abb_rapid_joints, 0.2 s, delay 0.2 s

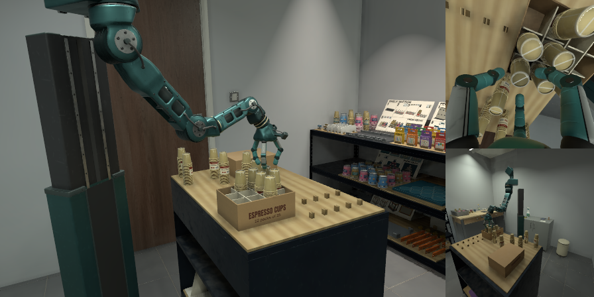R joints -65 34 74 -16 -71 -155, 338 480 193, 0 0 -100, -77 -64 0, 61, tips 0 -39 153, 34 19 152, -33 19 153. Torso joints 826. Base. Camera 725 -701 534, -43 88 -22, 90 43 -5
MoveAbsJ [-64.8,33.9,73.9,-16.5,-71.3,-154.8], vmax, fine, tool0;
g_MoveTo 61.2;
Set_thumb [0.0,-39.1,152.7];
Set_index [33.7,19.5,152.4];
Set_middle [-33.4,19.3,153.0];
Set_torso [826.3];
Set_base [0.0,0.0,0.0];

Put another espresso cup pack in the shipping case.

MoveAbsJ [-64.9,34.7,76.4,-16.1,-74.7,-155.8], vmax, fine, tool0;
g_MoveTo 61.5;
Set_thumb [0.0,-39.3,152.7];
Set_index [33.7,20.1,152.4];
Set_middle [-33.8,19.2,153.0];
